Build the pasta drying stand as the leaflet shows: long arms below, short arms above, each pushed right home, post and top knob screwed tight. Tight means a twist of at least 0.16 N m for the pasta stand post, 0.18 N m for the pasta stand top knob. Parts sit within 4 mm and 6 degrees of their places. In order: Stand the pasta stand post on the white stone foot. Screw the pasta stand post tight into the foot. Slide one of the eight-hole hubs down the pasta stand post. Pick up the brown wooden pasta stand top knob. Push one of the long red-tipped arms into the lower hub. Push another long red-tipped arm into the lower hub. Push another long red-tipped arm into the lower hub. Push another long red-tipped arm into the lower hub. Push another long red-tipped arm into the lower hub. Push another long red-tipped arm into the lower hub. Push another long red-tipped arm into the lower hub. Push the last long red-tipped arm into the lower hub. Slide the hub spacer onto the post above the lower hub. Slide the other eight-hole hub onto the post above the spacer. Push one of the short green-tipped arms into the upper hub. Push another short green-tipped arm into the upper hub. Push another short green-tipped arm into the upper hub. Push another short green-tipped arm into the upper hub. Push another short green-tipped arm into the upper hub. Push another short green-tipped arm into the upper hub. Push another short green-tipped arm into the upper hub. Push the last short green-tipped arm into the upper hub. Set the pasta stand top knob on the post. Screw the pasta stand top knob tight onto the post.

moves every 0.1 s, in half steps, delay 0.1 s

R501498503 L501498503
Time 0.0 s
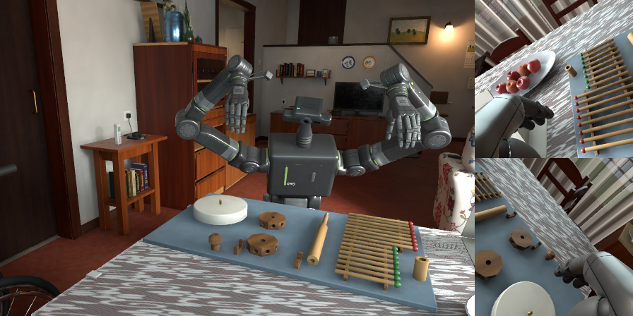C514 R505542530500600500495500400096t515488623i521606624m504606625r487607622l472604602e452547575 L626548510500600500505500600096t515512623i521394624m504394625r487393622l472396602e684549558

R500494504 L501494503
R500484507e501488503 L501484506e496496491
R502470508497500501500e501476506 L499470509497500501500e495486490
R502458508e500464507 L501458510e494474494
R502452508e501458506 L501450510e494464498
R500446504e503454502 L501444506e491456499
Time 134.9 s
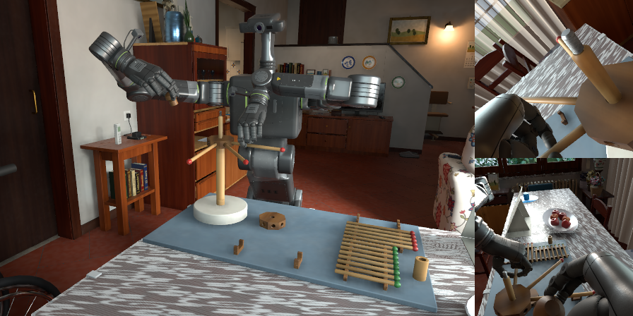C514 R450515503552576538567492426030t515525624i523569625m506569625r490543556l478542551e408512572 L507554502503600499540500592000t518463606i519444608m506455563r490457556l479460552e593510504

L489498476500540500500e527508503
L483498470499550502500e533506504
L477498469499556502500e524510503
L473498471501558503500
L473498476502556501500
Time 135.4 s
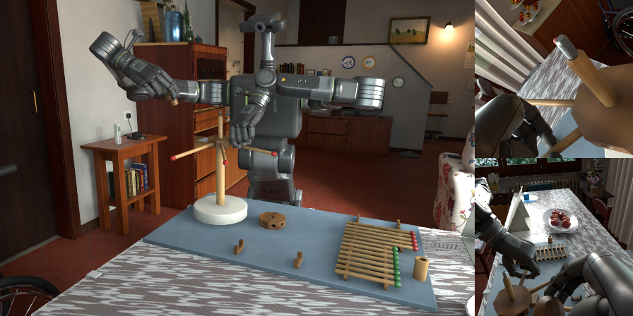C514 R450514503552576538567492426030t515525624i523569625m506569625r490543556l478542551e408512572 L503554495502600498571500571000t518463606i519444608m506455563r490457556l479460552e599513505

L474496481499550502500
L476498485499542502500
L480498490499536502500
L485498493500526500500
L488498497500520500500
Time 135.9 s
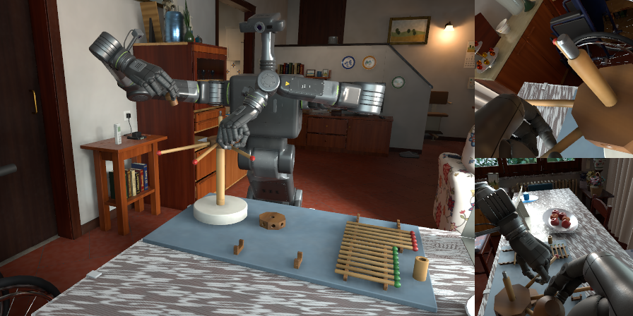C514 R450515503552576538567492426030t515525624i523569625m506569625r490543556l478542551e408512572 L496554490501600498592500538000t519463606i519444608m506455563r490457556l479460552e597516504

hold
hold
L505498503499496502500
L508500503499492502500
L507502504
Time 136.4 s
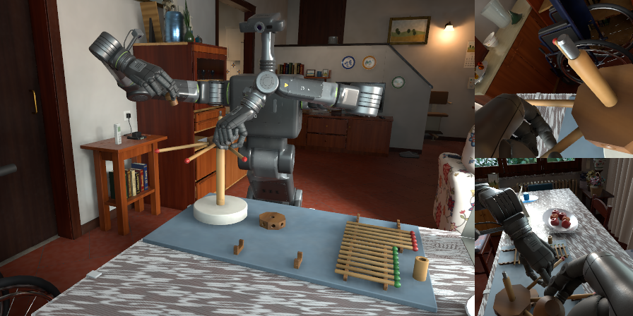C514 R450515503552576538567492426030t515525624i523569625m506569625r490543556l478542551e408512572 L496554490500600498593501536000t519463606i519444608m506455563r490457556l479460552e596516504

L505504503
hold
hold
hold
L502498501499500497500t501496498i501504498l500501501
Lt500499499i500501499l500500501
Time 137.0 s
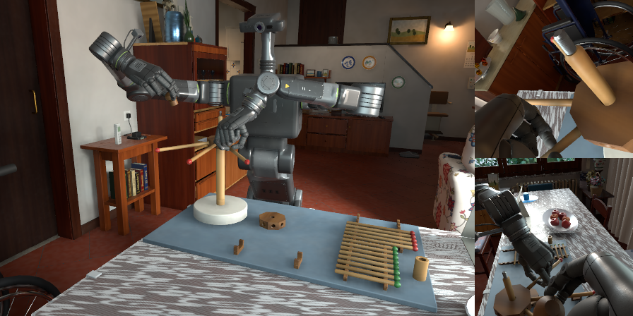C514 R450515503552576538567492426030t515525624i523569625m506569625r490543556l478542551e408512572 L496555490501600498593500537000t519464606i519444608m506455563r490457556l479460552e597517504

Lt500501500i500499500l500499500
Lt500501500l500499500
Lt500502501i500498500
L503498502t500503501i499497500
Lt500504501i499496500
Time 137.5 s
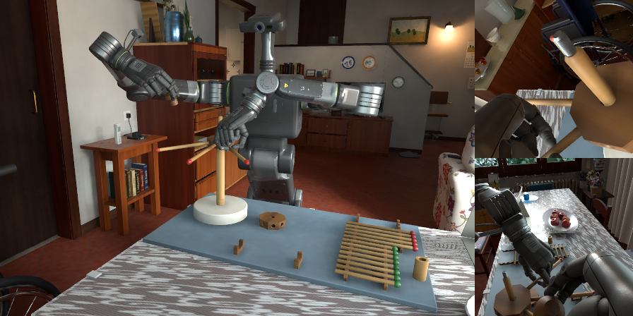C514 R450515503552576538567492426030t515525624i523569625m506569625r490543556l478542551e408512572 L496555490501600498593500537002t518466606i519442607m506455563r490457556l478460553e596516504

Lt500503500i499496500m500500501r500501501
Lm500501505r500502504l501501503
Lm500500506r500501504l501501504
Lt499500500m500500506r500501507l500501502
Lm500500506r500501505l500500502
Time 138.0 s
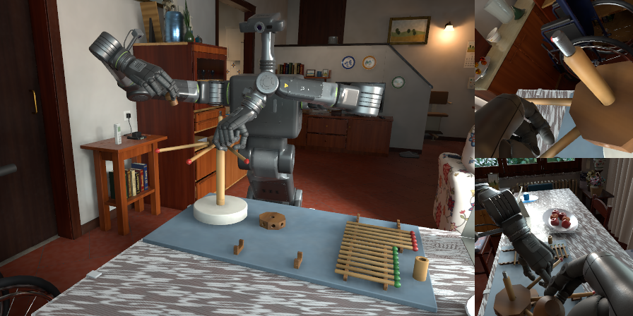C514 R450515503552576538567492426030t515525624i523569625m506569625r490543556l478542551e408512572 L496555490501600498593500537008t518469606i518437608m506455568r490459560l479461556e596516504

L502494501m500500502r500500503
L502476501m500500502r500500502l501500502
L509458501499498502500m500500502r500500502
L540458500493490507500m500501503l500500502
L580472497487480513500m500500501l500500502e591494520
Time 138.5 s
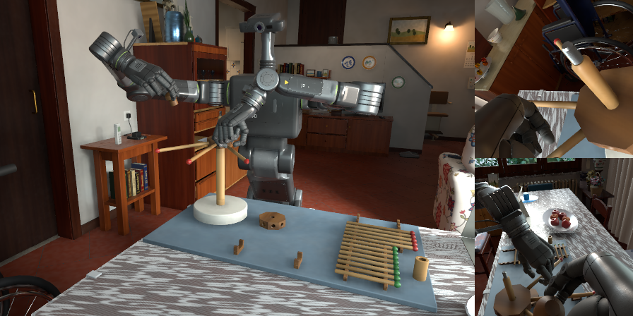C514 R450515503552576538567492426030t515525624i523569625m506569625r490543556l478542551e408512572 L497550490501600497593500538008t517469606i518437608m506456573r490459565l479461558e599514505

L615504495482472517500m500500501r500500501e625514534
L630530497481468519500e639530550
L633554499483468520500e636546565
L629560499485470519500e632548579
L624568498488472516500e623546590
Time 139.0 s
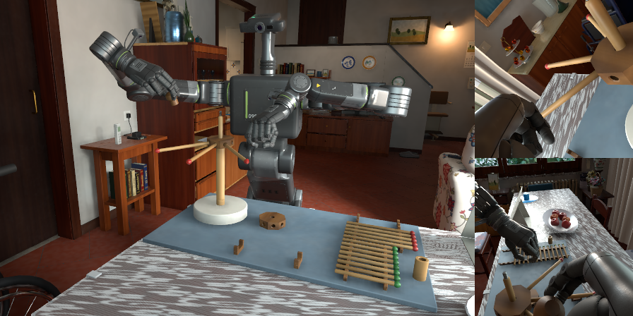C514 R450514503552576538567492426030t515525624i523569625m506569625r490543556l478542551e408512572 L524555488488598481579521557008t517469606i518437608m506456574r490459566l479461560e631521518

L621570499489472514500
L621572499491472514500
L621572499492472512500
L621572496494474510500
L619570495496476510500
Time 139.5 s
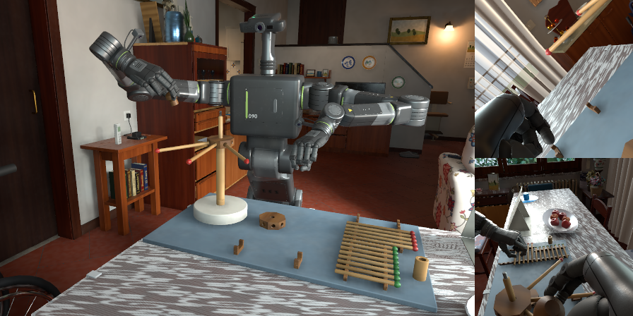C514 R450514503552576538567492426030t515525624i523569625m506569625r490543556l478542551e408512572 L554572487483594470561534572008t517469606i518437608m506456574r490459566l479461560e654527544

L620568491497478508500
L619568488501478506500
L618566485502478504500
L618566485503480502500
L618568482503482502500
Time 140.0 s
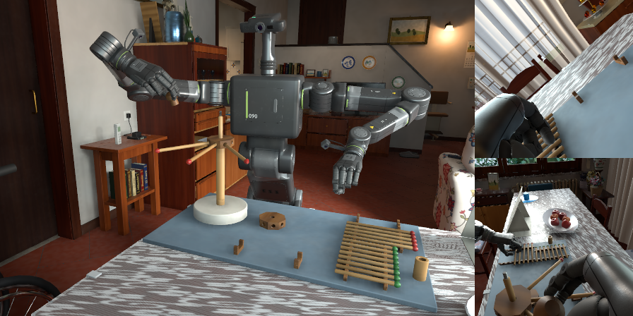C514 R450514503552576538567492426030t515525624i523569625m506569625r490543556l478542551e408512572 L585591484484593466543537582008t517469606i518437608m506456574r490459566l479461560e662521561

L607568480504484500500
L579566484503488499500
L546554491503494499500
L518534497501498498500
L507512500
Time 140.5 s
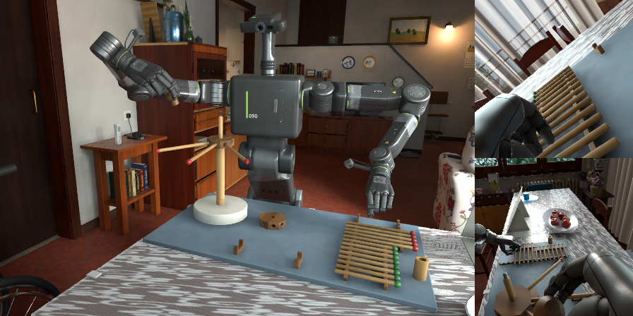C514 R451514503552576538567492426030t515525624i523569625m506569625r490543556l478542551e408512572 L603605481486594468536535586008t517469606i518437608m506456574r490459566l479461560e662521561

hold
hold
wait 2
L497496501
L496496500
hold
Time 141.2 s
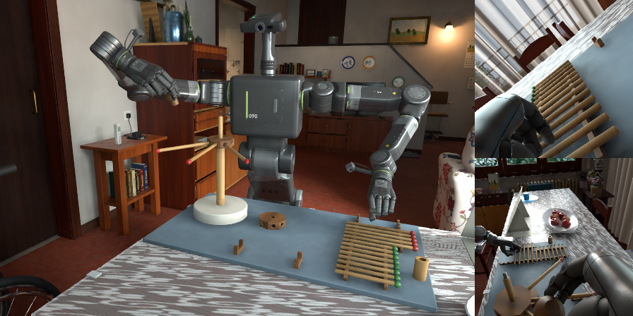C514 R451514503552576538567492426030t515525624i523569625m506569625r490543556l478542551e408512572 L603606481487594468536535586008t517469606i518437608m506456574r490459566l479461560e662521561

hold
hold
L501512503t500499500
L500526504t500497499i500502499m500500499r500500499l500500499
L500534504t500499500i500502500m500501500r500501500l501500500
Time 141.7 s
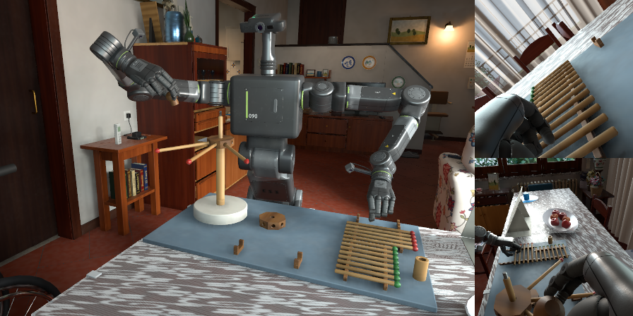C514 R451514503552576538567492426030t515525624i523569625m506569625r490543556l478542551e408512572 L603608481487594467536535586006t517468606i518437607m507456574r490459566l478461559e662522560

L498528503t500498499i500502499
L499518502500498500500t501497499i501504499m500500498r500500498l500499498
Lt500500501i500500501m500499500r500499500l500500501
Lt500501501l500500501
Lr500500501
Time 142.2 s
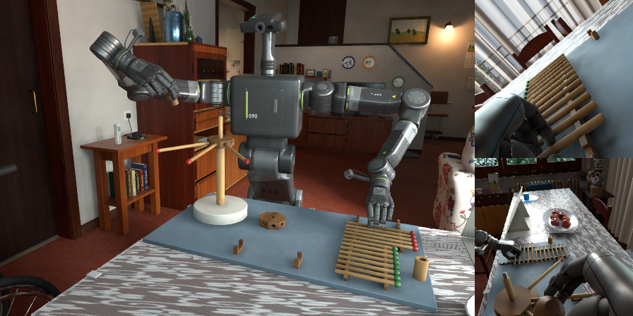C514 R451514503552576538567492426030t515525624i523569625m506569625r490543556l478542551e408512572 L603612481487594467535535587003t518466606i518440607m507456573r490459566l479461560e661524558

Li500498501
Lt500496500i500504500
hold
Lt500496500i500505500
Lt500501500i500501500
Lt500499498i500502498m500500499r500500499l500500499
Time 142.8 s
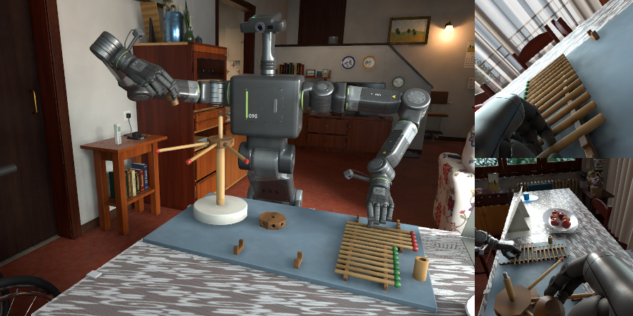C514 R450514503552576538567492426030t515525624i523569625m506569625r490543556l478542551e408512572 L603612481487594467535535587000t518464607i518443608m507456574r490460566l479461560e661524558

Lt501496497i501504497m500500497r500500497l500500497
Lt501495497i501505497l501500497
Lt501495498i501505498m500500497r500500497
L501498503m500500497r500500497l501499497
Lt500495498m500500497
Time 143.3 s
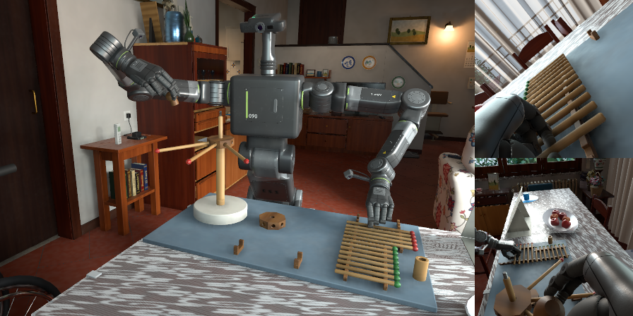C514 R451514503552576538567492426030t515525624i523569625m506569625r490543556l478542551e408512572 L603612481487594467535535587000t518464605i519443607m507456570r490460562l479461556e661524558

L499486502i501505498m500500497r500500497l500500498
L499466502m500500497r500500497l500500498
L485438502
Rt500512498i500495499 L461420506497504501500m500500497r499499498l500499498
L425414509496506500500
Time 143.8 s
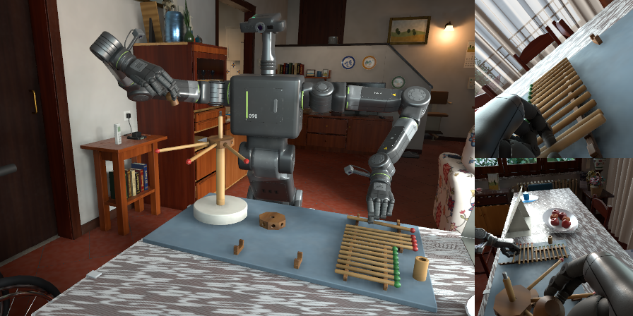C514 R451514503552576538567492426030t515525624i523569625m506569625r490543556l478542551e408512572 L601605481487594467535535587000t518464605i519443607m507456566r491460558l479460553e662521561

L394420511494506498500
L373428514497506498500t501495498m500499498r500499499l500499499
L367436515499506497500e472536432
L364436516502504497500e459536412
L366432517505502496500r500499499
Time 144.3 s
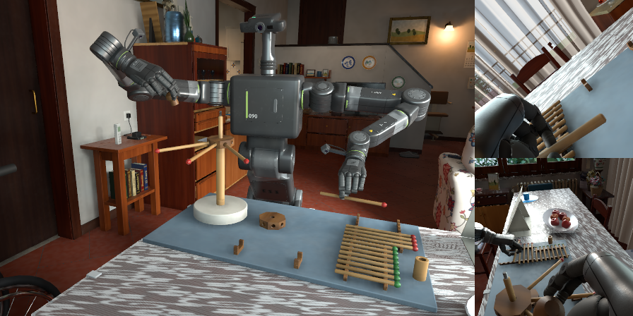C514 R450514503552576538567492426030t515525625i524569625m506569625r490543556l478542551e408512572 L574587484486593466540537584000t518464606i519443607m507455563r490458557l478459552e658526550

L370432522509498494500
L371428524514496492500
L371424527518496490500e376500367
L376422528524494489500e357476374
L381420531526492488500e347460391
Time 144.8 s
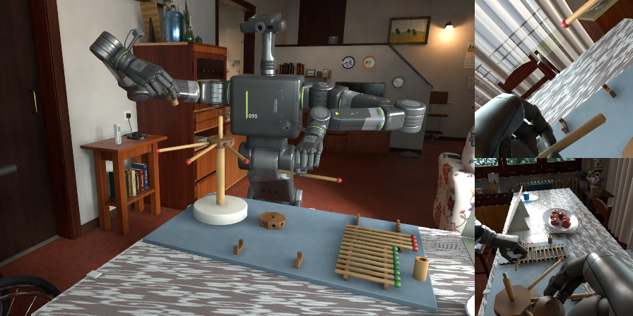C514 R450515503552576538567492426030t515525625i524569625m506569625r490543556l478542551e408512572 L542570489492597476540525588000t518464606i519443607m507455562r490458556l478458551e632529520

L383418535529490488500e337452410
L395428538528490489500e349452435
L416450535523490491500
L449472524516494494500
L478488512
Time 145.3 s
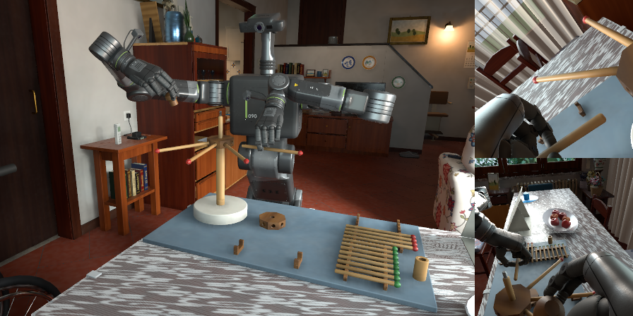C514 R450515503552576538567492426030t515525625i524569625m506569625r490543556l478542551e408512572 L518555498502600497534502594000t518464606i519443607m507455562r490458556l478458551e601520505

hold
hold
Rt502512497
hold
hold
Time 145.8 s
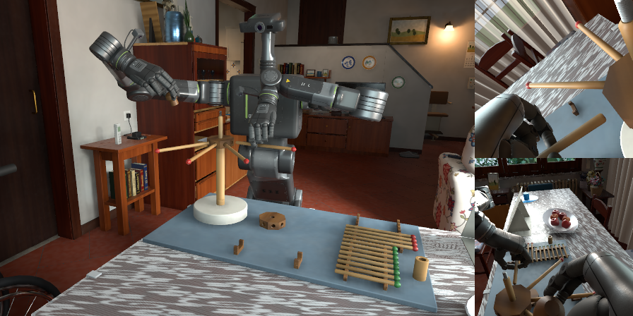C514 R450515503552576538567492426030t515525625i524569625m506569625r490543556l478542551e408512572 L516554499503600499534500594000t518464606i519443607m507455562r490458556l478458551e600519505

hold
L503500502
hold
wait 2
Li501506497r500499499l501501501
hold
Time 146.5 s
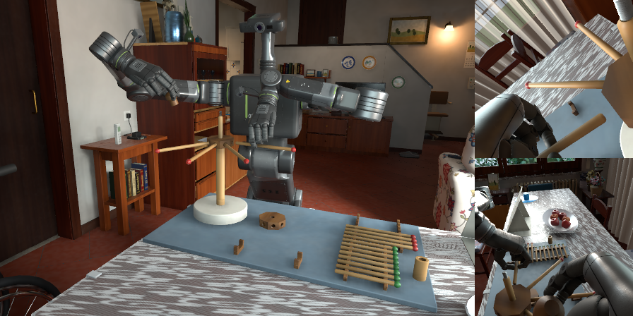C514 R450515503552576538567492426030t516525625i524570625m506569625r490543556l478542551e408512572 L516554499503600499534500594000t518464606i519443607m507455562r490458556l478458551e600520505

hold
Ll501501501
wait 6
L503498502
hold
hold
hold
L501496503498498499500
L495496504499496497500
L486496508
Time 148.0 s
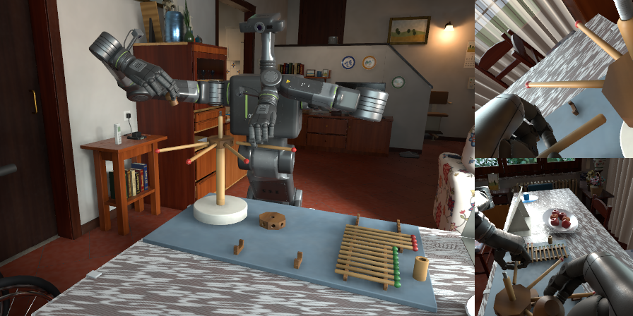C514 R450515503552576538567492426030t516525625i524570625m506569625r490543556l478542551e408512572 L516554499503600499533500594000t518464606i519444607m507455562r490457556l479460552e599519504

L479498510
Rt500512497 L473496513
L471496512
L473498513
L476498511498502499500
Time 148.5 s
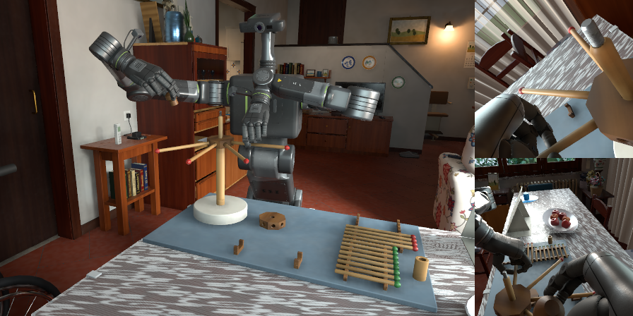C514 R450515503552576538567492426030t515525624i524569625m506569625r490543556l478542551e408512572 L510554501504600499532500595000t518464606i519444607m507455562r490457556l479460552e591519503

L484498499498512499500
L490498486499524502500
L490498475501540503500
L485498471499550502500e536504504
L479498470500556500500
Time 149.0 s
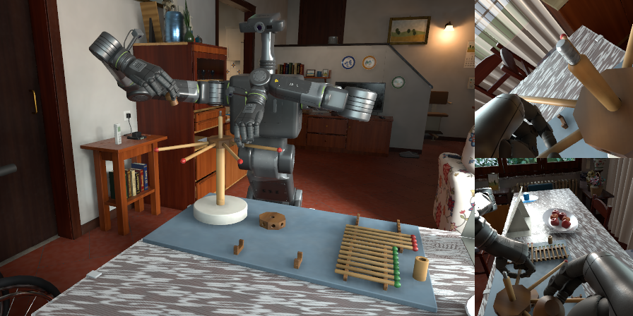C514 R450515503552576538567492426030t515525624i524569625m506569625r490543556l478542551e408512572 L506554498504600498550500587000t518464606i519444607m507455562r490457556l479460552e594520504

L473498471500558500500
L473498476501554503500
L473498478499550502500
L476496485499542502500
L480496490499536502500
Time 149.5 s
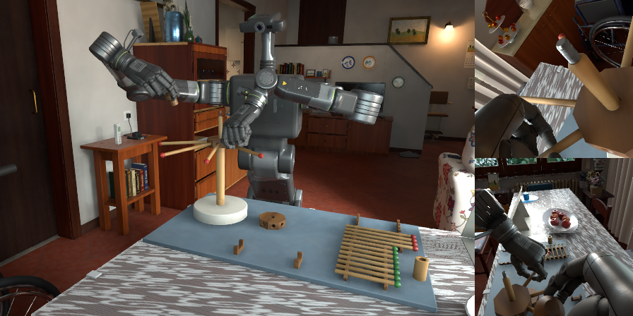C514 R450515503552576538567492426030t515525624i524569625m506569625r490543556l478542551e408512572 L499554492503600496583500556000t518464606i519444607m507455562r490457556l479460552e595522504

L485498493499528502500
L490498496499520502500
L496498500
hold
L503498502500496500500
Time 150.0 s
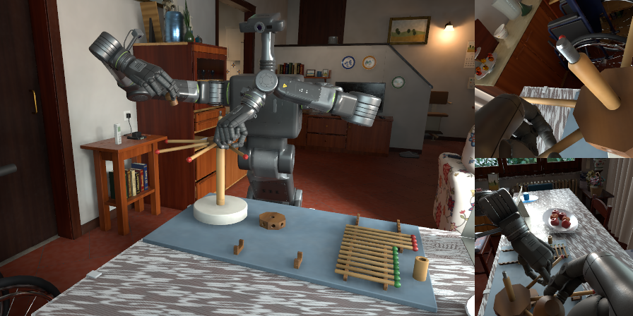C514 R450515503552576538567492426030t515525624i524569625m506569625r490543556l478542551e408512572 L496554490501600495591501541000t518464606i519444607m507455562r490457556l479460552e594523504

L507500504500494500500
L507502504500494500500
L505504503
hold
hold
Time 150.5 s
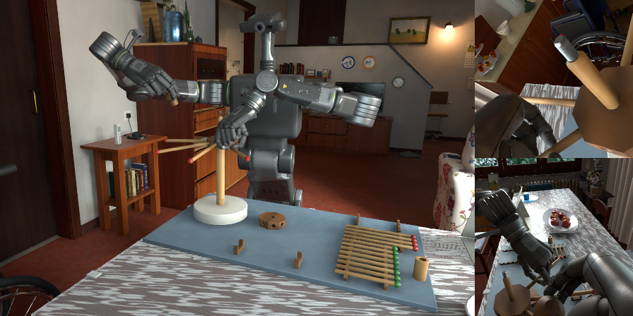C514 R450515503552576538567492426030t515525624i524569625m506569625r490543556l478542551e408512572 L496555490501600496590501544000t518464606i519444607m507455562r490457556l479460552e595523504

hold
L503498502
L503498502500498500500
L505498503
L505498503500496500500
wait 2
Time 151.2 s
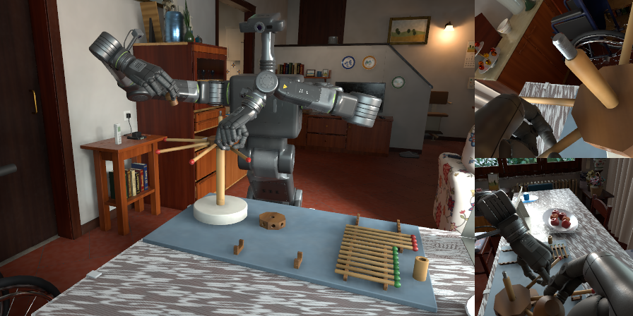C514 R450515503552576538567492426030t515525624i524569625m506569625r490543556l478542551e408512572 L497555490502600496589500546000t518464606i519444607m507455562r490457556l479460552e595523504

hold
Lt500497499i500503499l500500501
Lt499500500i500501500l500500501
Lt500501500i500499500l501500500
Lt500502500i500498500l500500499
L502498501t501502499i500498499
Lt501503501i500497499
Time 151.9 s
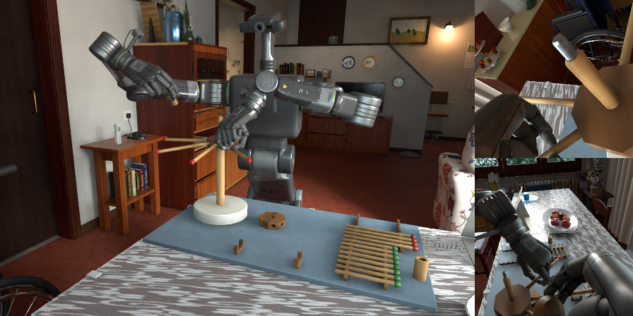C514 R450515503552576538567492426030t515525624i524569625m506569625r490543556l478542551e408512572 L497555491502600496589500546003t517466606i519442608m507455562r490457556l479460552e595523504

Lt500503500i500497500l501500500
Li500497500m500501504r500502503l501501503
Li499498501m500502507r500502506
Lm500501508r500501504
Lm499500506r500502504l500499504
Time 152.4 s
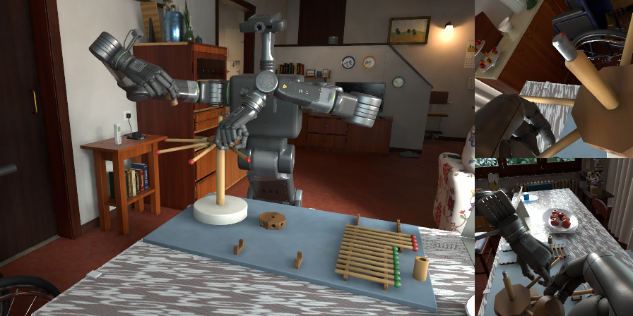C514 R450515503552576538567492426030t515525624i524569625m506569625r490543556l478542551e408512572 L497555490502600496589500546007t517469606i518438607m507457568r490459560l479461555e595523504

Li500499500m499500505r500501505
L503486502m500500502l500500503
L503466502m500500502l500500502
L521452501498498503500r500500502
L555456499494494510500e560484510
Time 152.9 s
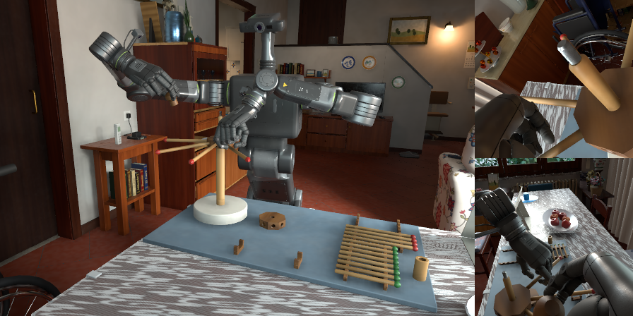C514 R450515503552576538567492426030t515525624i524569625m506569625r490543556l478542551e408512572 L497551490501600496589501546007t517469606i518437608m506457573r490460565l479461559e595521504

L593482495489490517500
L621512489488486523500
L631542488488484523500
L629560487490484522500
L622568487493482519500
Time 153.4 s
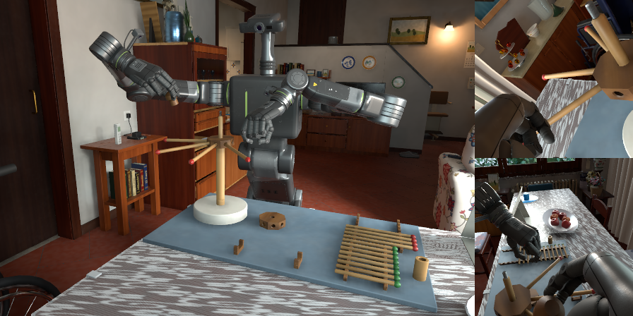C514 R450514503552576538567492426030t515525624i524569625m506569625r490543556l478542551e408512572 L521552488487598486582519554007t517469606i518437608m506457574r490460566l478461559e627528516

L617574484494480517500
L615578483493478515500e605508603
L612578484494478513500
L615578483495476511500
L615578483497476508500
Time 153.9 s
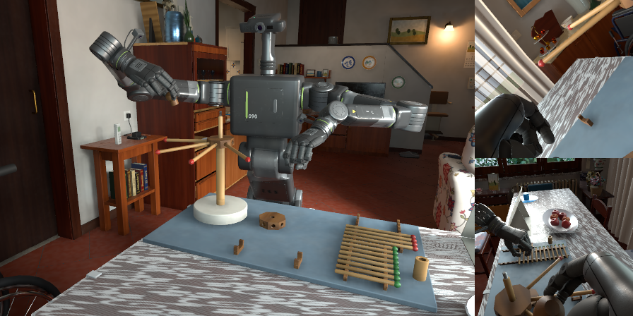C514 R450514503552576538567492426030t515525624i524569625m506569625r490543556l478542551e408512572 L548571484477595477568533565007t517469606i518437608m506457574r490460566l478461559e652531540

L613576482498474506500
L612574484500474504500
L612572484499474502500
L615570483498472499500
L614568485498472499500
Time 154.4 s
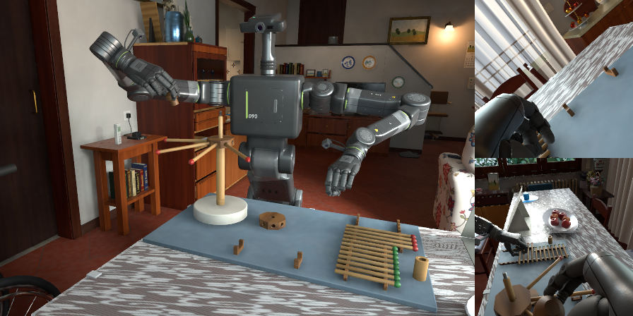C514 R450515503552576538567492426030t515525624i524569625m506569625r490543556l478542551e408512572 L576589479478593471551536578007t517469606i518437608m506457574r490460566l478461559e660526555

L613568486499472497500
L599562490499476497500
L573552494499482497500
L542536498501490498500
L517516499
